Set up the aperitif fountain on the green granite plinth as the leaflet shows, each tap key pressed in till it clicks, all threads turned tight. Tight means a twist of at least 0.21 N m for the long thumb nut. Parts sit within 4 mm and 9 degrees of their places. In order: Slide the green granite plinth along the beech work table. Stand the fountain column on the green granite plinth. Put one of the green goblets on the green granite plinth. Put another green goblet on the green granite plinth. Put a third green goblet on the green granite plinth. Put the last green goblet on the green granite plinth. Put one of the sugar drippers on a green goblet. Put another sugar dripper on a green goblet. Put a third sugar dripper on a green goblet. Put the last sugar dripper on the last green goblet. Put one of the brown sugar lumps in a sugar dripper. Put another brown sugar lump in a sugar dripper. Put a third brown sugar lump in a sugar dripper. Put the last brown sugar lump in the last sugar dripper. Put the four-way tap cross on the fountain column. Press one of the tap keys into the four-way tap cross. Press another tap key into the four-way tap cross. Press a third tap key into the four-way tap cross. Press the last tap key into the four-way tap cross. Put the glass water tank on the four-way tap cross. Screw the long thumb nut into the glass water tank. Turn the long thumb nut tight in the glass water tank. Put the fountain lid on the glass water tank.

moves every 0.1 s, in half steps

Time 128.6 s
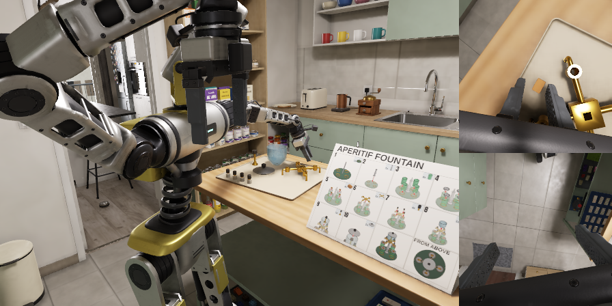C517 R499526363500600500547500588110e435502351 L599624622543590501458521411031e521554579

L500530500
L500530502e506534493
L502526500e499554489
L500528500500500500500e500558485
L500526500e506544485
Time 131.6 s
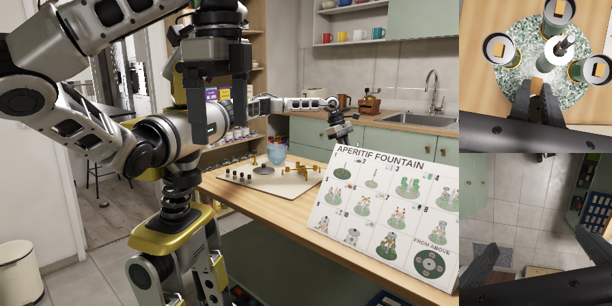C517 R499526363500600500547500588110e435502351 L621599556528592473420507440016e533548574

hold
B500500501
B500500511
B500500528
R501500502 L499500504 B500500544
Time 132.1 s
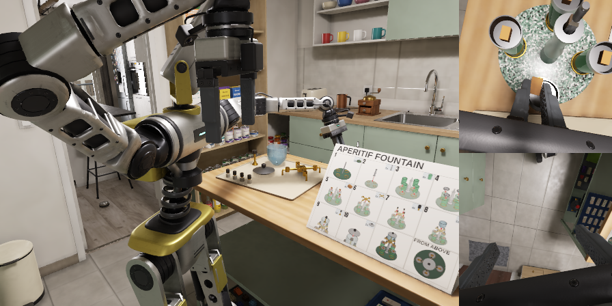C517 R505526366500600500542500591110e439502350 L615599565530592475424507436016e529548577

B500500555
L499500504 B500500559
B500500555
B500500544
L501500498 B500500527
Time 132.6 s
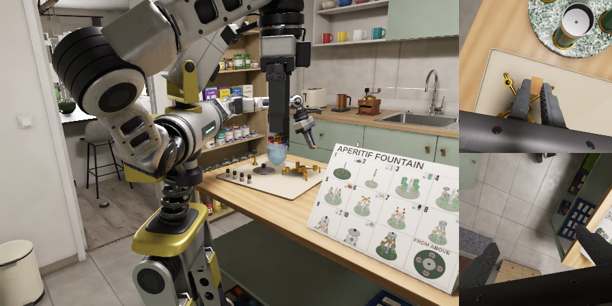C517 R522526376500600500524500597110e463502348 L594599593534592481437507423016e505548589

L502500496
R499500497 L503500495
hold
L500500500
hold
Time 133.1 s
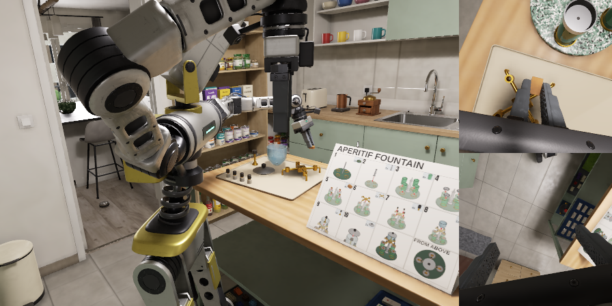C517 R524526377500600500523500597110e465502348 L593599594534592481438507422016e503548589

hold
hold
L513500475499506502500
L529500447496512503500
L545502422496518503500
L554502406495522504500e565470477
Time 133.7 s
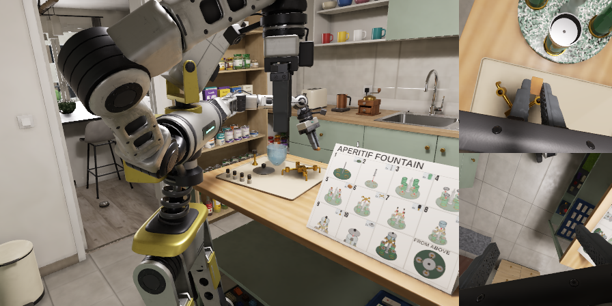C517 R524526377500600500523500597110e465502348 L598600584531592477432505427016e510543587

L555502400495522504500
L552506405495520504500
L538514434496516503500
L520526463497508501500
L508518486498504499500
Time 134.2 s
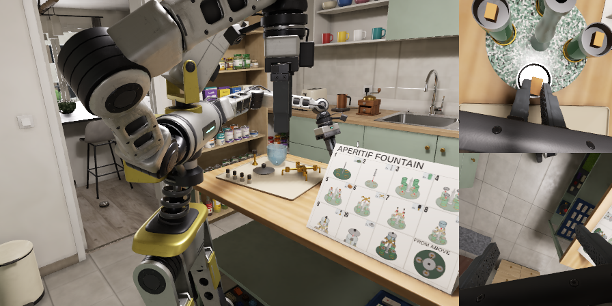C517 R524526377500600500523500597110e465502348 L610603563523592470421500439016e526539579

hold
L500500500
hold
L500502500500498500500
L503514499
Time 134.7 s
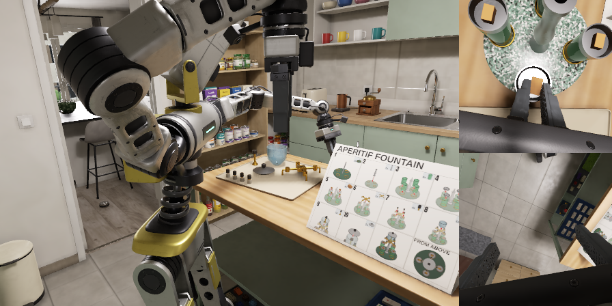C517 R524526377500600500523500597110e465502348 L610604563524592469421500439016e526540579

L503526499500496500500
L503526499
L502518501
L500510500
L500502500500500500510
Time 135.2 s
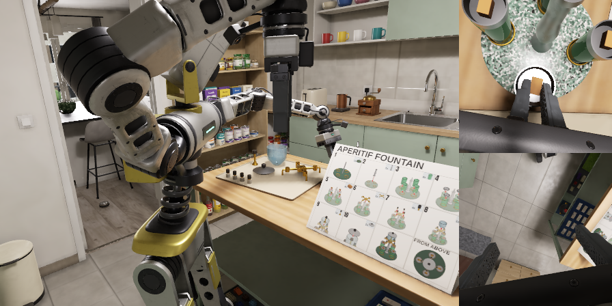C517 R524526377500600500523500597110e465502348 L611609562524592470422500438016e528541578

L499502502500500500507
hold
L500500500
hold
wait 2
L500472500
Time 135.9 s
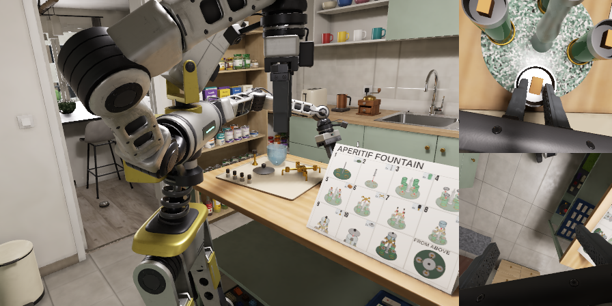C517 R524526377500600500523500597110e465502348 L611609563524592470422500438023e527541578

L497446505
L483452527504496502500
L468480553508494507500
L456514576510494510500
L448538590512492511500
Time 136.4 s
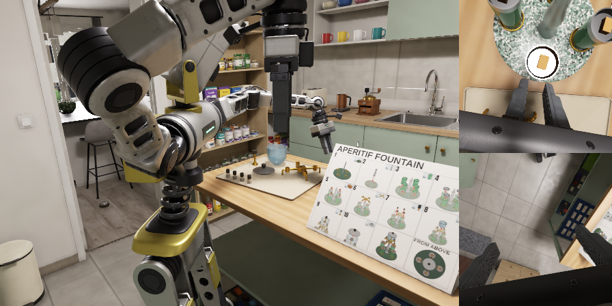C517 R524526377500600500523500597110e465502348 L605602573522594475424500435023e521540582

L443548596512490511500
L443548596512490511516
L443546596512490511500
L445544591512490511532
L455536573509492509500
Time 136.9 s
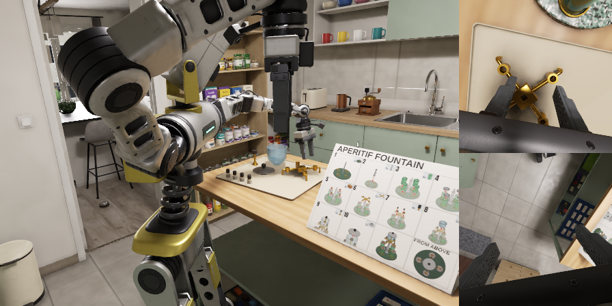C517 R524526377500600500523500597110e465502348 L589615599513598487431500428068e515544586

L469524552505496507500
L486512526504498505500
L496504507
hold
hold
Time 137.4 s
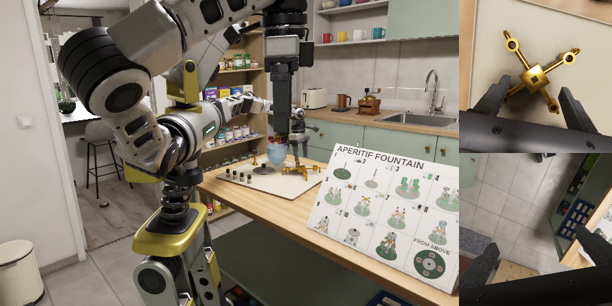C517 R524526377500600500523500597110e465502348 L585618606510599491432500427070e515545586

L500522500
L498544499
L499556502
L499556502
L500548500
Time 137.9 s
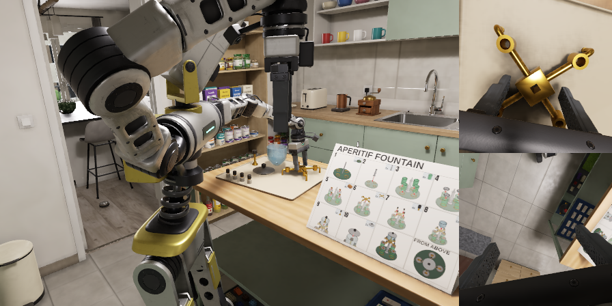C517 R524526377500600500523500597110e465502348 L584631606510599490432499427070e519547584

L500534500
L500518500
hold
hold
L500498500500500500483
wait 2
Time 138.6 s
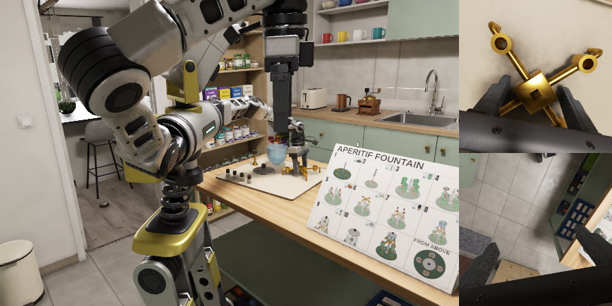C517 R524526377500600500523500597110e465502348 L584634606510599491432500426070e521549582

hold
hold
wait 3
L500500500500500500496
hold
hold
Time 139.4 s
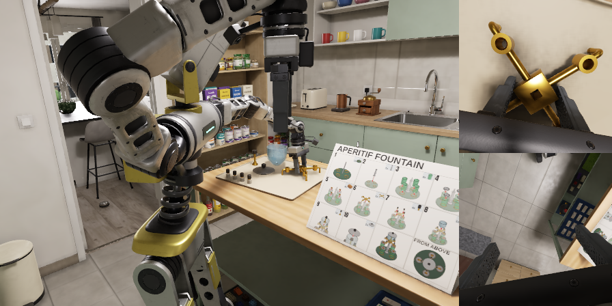C517 R524526377500600500523500597110e465502348 L584634606510599491432500427056e521549582

L500472500
L501440498
L506410489498498499500
L511392481500494500500
L519390469500490500500
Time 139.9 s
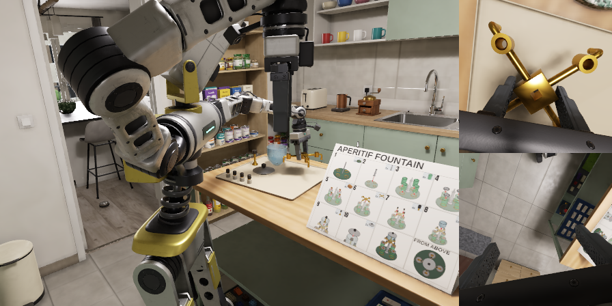C517 R524526377500600500523500597110e465502348 L586614604510599491434500424056e514545586

L529396456500488500500
L539406442500484500500
L547416430500482500500
L550426422500480500500
L551430419500478500500
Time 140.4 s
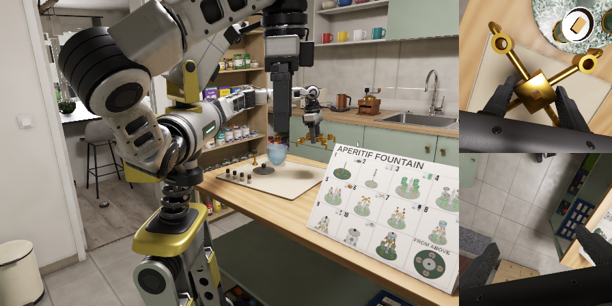C517 R524526377500600500523500597110e465502348 L596592588511599493446500416056e518540584

L551432419500478500500
L551434419498478499500e551464464
L554438418498478499500e554462456
L555442416500478500500e557460447
L555450412500476500500
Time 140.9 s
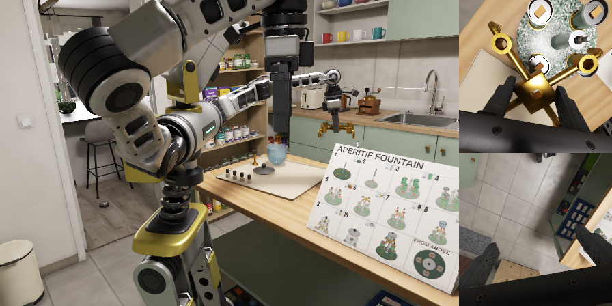C517 R524526377500600500523500597110e465502348 L613574563512599495468500405056e533530573

L556460410501476498500
L555492412501476498500
L550522422500478500500
L534542450500486500500
L515544476499494497500
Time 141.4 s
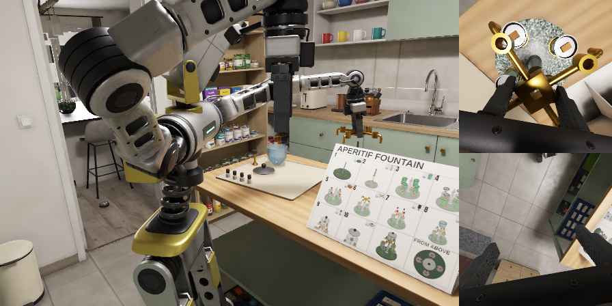C517 R524526377500600500523500597110e465502348 L625578544513599498486500401056e546528556

L503526495
hold
hold
L498498499
hold
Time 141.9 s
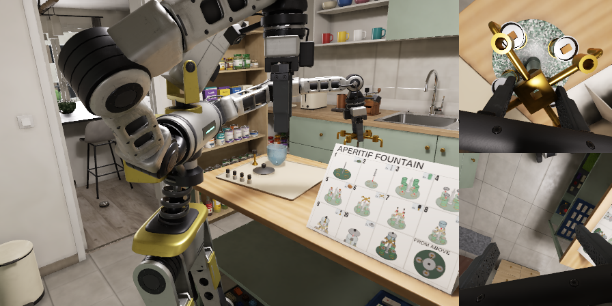C517 R524526377500600500523500597110e465502348 L625580544514599498486500401056e546530557

hold
L500502500
L500506500501498503500
L500510500
L498510499
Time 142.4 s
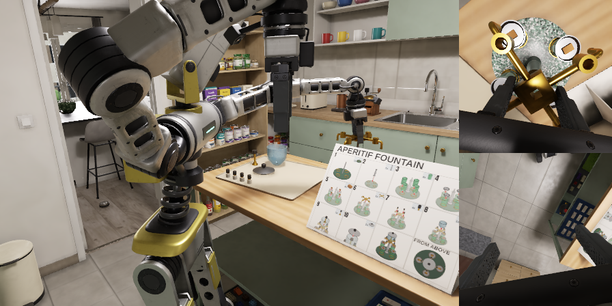C517 R524526377500600500523500597110e465502348 L625582544513599498487500401056e547530556

L497508501
L499506502
L500508500
L501510498
L498510499
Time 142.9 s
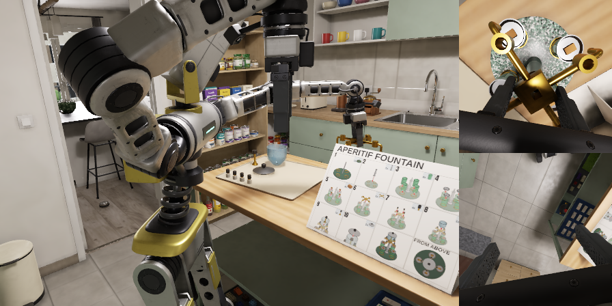C517 R524526377500600500523500597110e465502348 L625585544513599498487500401056e547532557

L498508499
L500508500
L500508500
L500508500
L500508500
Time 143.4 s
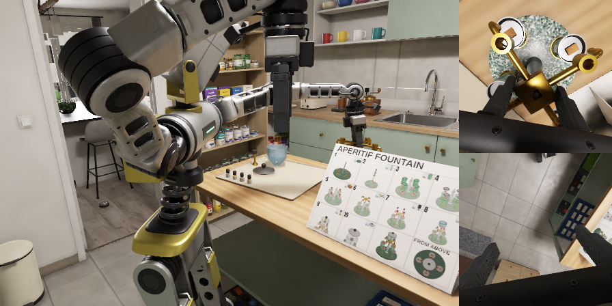C517 R524526377500600500523500597110e465502348 L625588544513599498487500401056e547533557

L498508499
L498508499
L500508500
L500508500
L500508500
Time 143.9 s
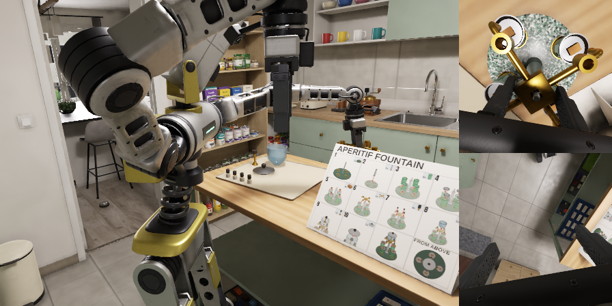C517 R524526377500600500523500597110e465502348 L625591544513599498487500401056e547534557

L500508500
L500508500
L498506499
hold
hold
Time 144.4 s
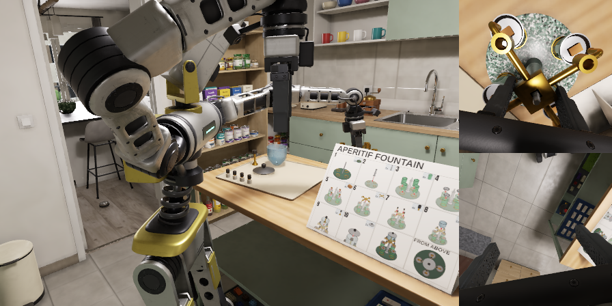C517 R524526377500600500523500597110e465502348 L625593544513599498487500401056e547535558

L499502502500500500510
hold
hold
hold
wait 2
L500468500
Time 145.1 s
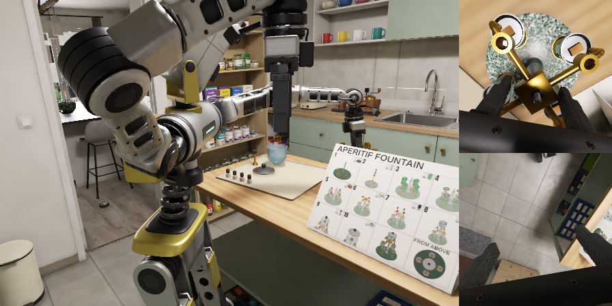C517 R524526377500600500523500597110e465502348 L625593544513599498487500401066e546535558

L497438501500498500500
L479432509500490500500
L457448524501478498500
L430486539500464496500e434488575
L407522549500454496500
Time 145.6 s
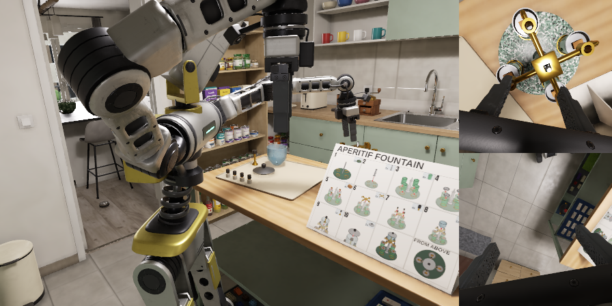C517 R524526377500600500523500597110e465502348 L616580549515599501504501400066e538530567

L394538551500448496500
L394540551500448496500
L394540551500448496500
L393540553501446498500
L394538556503446499500
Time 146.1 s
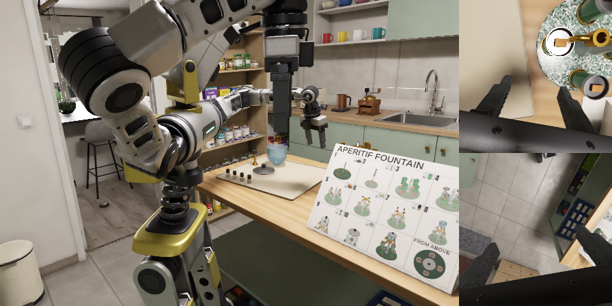C517 R524526377500600500523500597110e465502348 L587591563518598510551500414066e511542587

L394538556504448497483
L392540555504448497500e397566517
L392538555504446497500e399562506
L393538553504446497500e400556495
L391540557504448500500e398550487
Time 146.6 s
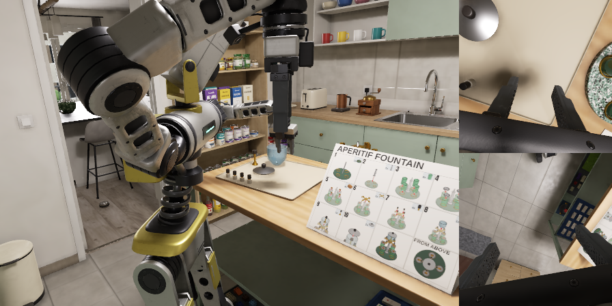C517 R524526377500600500523500597110e465502348 L557601578513597521586499450049e483559590

L391538554504448500500
L391540554506448501500e396512477
L391538554506448501500e400488475
L391538554506446501500e406480471
L391538552504446500500e414468469
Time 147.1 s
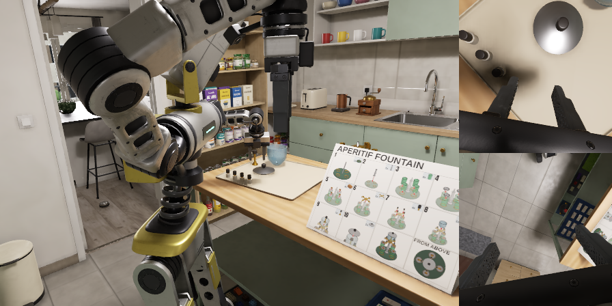C517 R524526377500600500523500597110e465502348 L527612593501596529600500498049e455561583

L392538550504448500483e427444471
L391536550505448503500e444418478
L394536547505450503500e461416483
L414528540504460502500e483430489
L439520528504472502500e494444494
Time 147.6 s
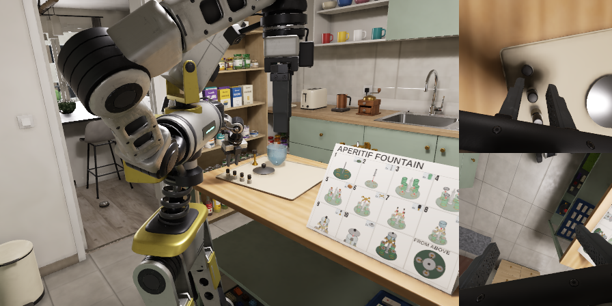C517 R524526377500600500523500597110e465502348 L499622605486594530590500543032e441542578

L469510515502486501500e501470498
Le498490499
L500500500500500500500
hold
L501504498
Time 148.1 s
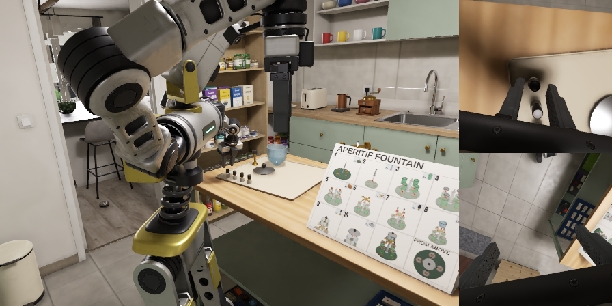C517 R524526377500600500523500597110e465502348 L495623607483594530587500549032e441539577

L501520498e518494510
L502536501e527488517
L502534501e524490515
L500524500e521494512
L500512500e511496506
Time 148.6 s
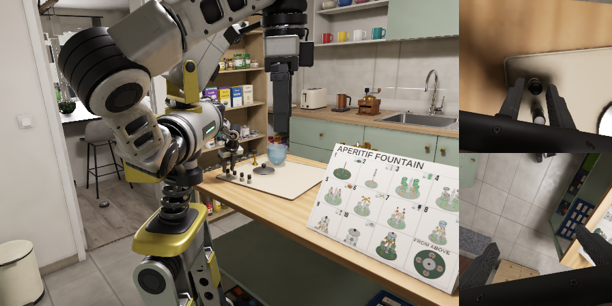C517 R524526377500600500523500597110e465502348 L495630607483594530587500549032e446537581

hold
hold
L498500499500500500482
hold
L500500500
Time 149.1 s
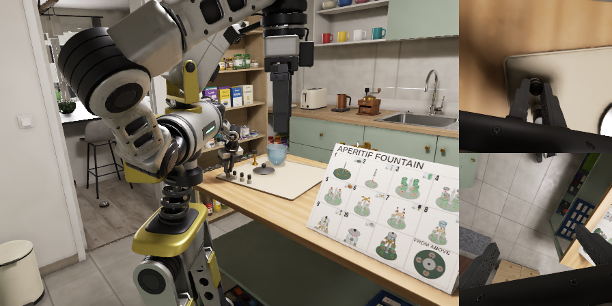C517 R524526377500600500523500597110e465502348 L495631607483594530587500549017e447536581

hold
L500500500500500500497
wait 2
L500488500e504482500
L500474500e512464500
L500468500
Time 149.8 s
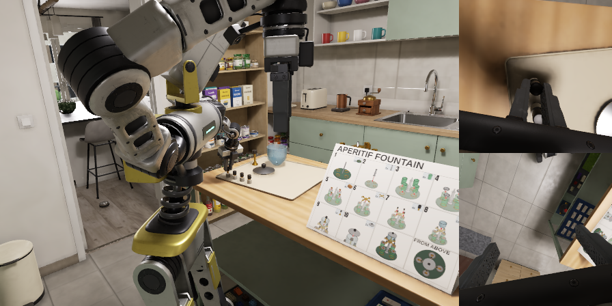C517 R524526377500600500523500597110e465502348 L495627607483594530587500549017e448532581

L503462499
L515442494500506500500
L535426487500512500500
L568434476500524500500
L601454466500534500500e545504527
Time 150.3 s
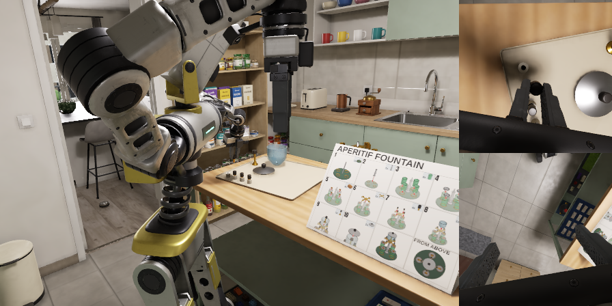C517 R524526377500600500523500597110e465502348 L506611603488594532593500536017e448526579

L615464461500540500500e562516536
L615466461500540500500e569518536
L613466460500540500500e580520533
L616464459500540500500e579524530
L616464459500540500500e584526526
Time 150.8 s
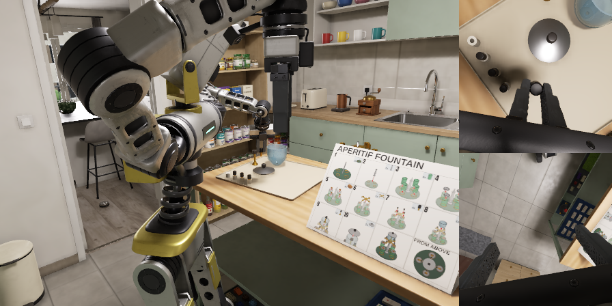C517 R524526377500600500523500597110e465502348 L538601592500594534600500499017e467531588

L614466458500540500500e590530520
L614466458500540500500
L614464458501540498500
L613464460501540498500
L613466460500540500500
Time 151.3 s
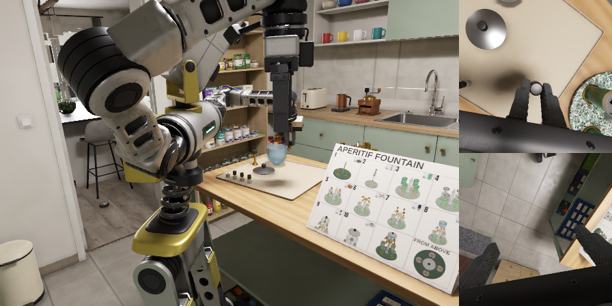C517 R524526377500600500523500597110e465502348 L570591581513594532592500461017e493539591

L614466458500540500500
L615464456501540498500
L615464456501540498500
L614464458501538498500e594516458
L613464457501538498500e592504448
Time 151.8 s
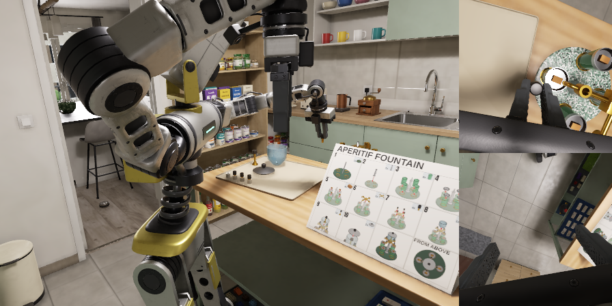C517 R524526377500600500523500597110e465502348 L601581569523594524571500430017e521548582

L614462455501540498500e587498441
L614464455501540498500
L612466459499540497500
L603476463501536498500
L593486467502532496500
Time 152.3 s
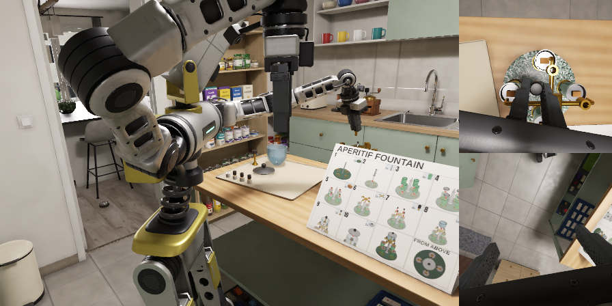C517 R524526377500600500523500597110e465502348 L631573557530594514542500409017e544544562

L569508474502524496500
L538534489501514498500
L516534500
L505516503
hold
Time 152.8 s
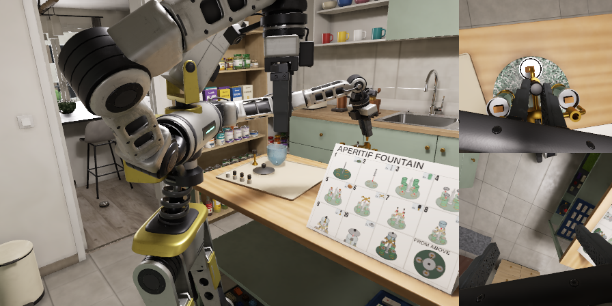C517 R524526377500600500523500597110e465502348 L638579554532594511533500406017e551544552

hold
L502508501501500498492
L502518501501500498492
L499522502
L500520500497500501500
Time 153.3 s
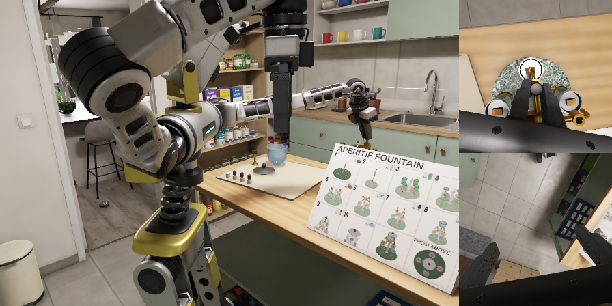C517 R524526377500600500523500597110e465502348 L638582554533594512533500406016e550546553

L504516502493500508500
L504518502491500513500
L502518501492500510500
L500518500
L500518500
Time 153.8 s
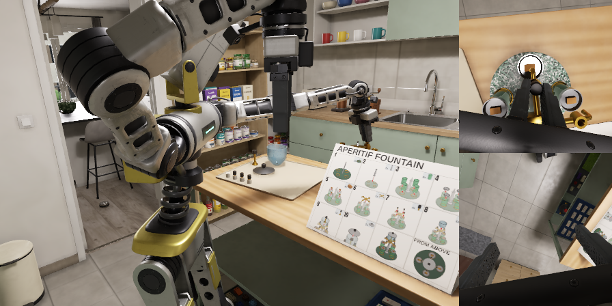C517 R523526377500600500523500597110e465502348 L639585554528596506533497406016e553544547

L500522500
L500524500501500503500
L500524500
L500520500
hold
L500512500
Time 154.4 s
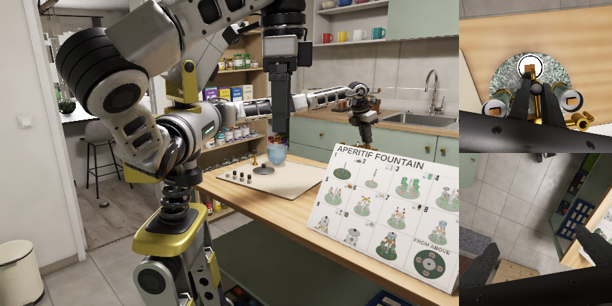C517 R523526377500600500523500597110e465502348 L639586554528596507533497406016e553545548

L499504502501500503500
L500498500505500496500
L498494499508500489500
L498492499508500490500
L497494501
